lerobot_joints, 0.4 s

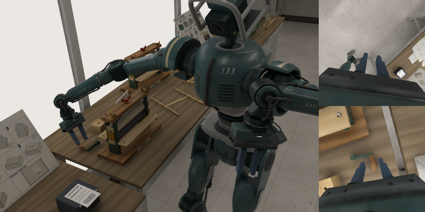R joints 47 64 -62 42 -75 85 -132, 397 -555 56, -8 39 -92, 98 21 0, 40. L joints 130 73 -105 120 101 -95 -84, 395 318 395, 24 0 -97, 74 -65 18, 25. Torso joints 475. Base. Camera 988 651 986, -58 -63 -51, -71 70 -5
{"right_j1.pos": 47.3, "right_j2.pos": 63.8, "right_j3.pos": -61.9, "right_j4.pos": 42.3, "right_j5.pos": -74.8, "right_j6.pos": 84.6, "right_j7.pos": -132.0, "right_grip.pos": 36, "left_j1.pos": 130.1, "left_j2.pos": 73.1, "left_j3.pos": -105.5, "left_j4.pos": 119.6, "left_j5.pos": 101.4, "left_j6.pos": -94.7, "left_j7.pos": -84.2, "left_grip.pos": 23, "t1.pos": 474.9, "forward.pos": 0.0, "left.pos": 0.0, "turn_left.pos": 0.0}

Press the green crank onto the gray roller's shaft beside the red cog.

{"right_j1.pos": 47.2, "right_j2.pos": 63.3, "right_j3.pos": -62.0, "right_j4.pos": 41.6, "right_j5.pos": -75.0, "right_j6.pos": 84.5, "right_j7.pos": -132.5, "right_grip.pos": 36, "left_j1.pos": 130.1, "left_j2.pos": 73.0, "left_j3.pos": -105.4, "left_j4.pos": 119.6, "left_j5.pos": 101.4, "left_j6.pos": -94.7, "left_j7.pos": -84.2, "left_grip.pos": 23, "t1.pos": 474.8, "forward.pos": 0.0, "left.pos": -0.1, "turn_left.pos": 0.0}
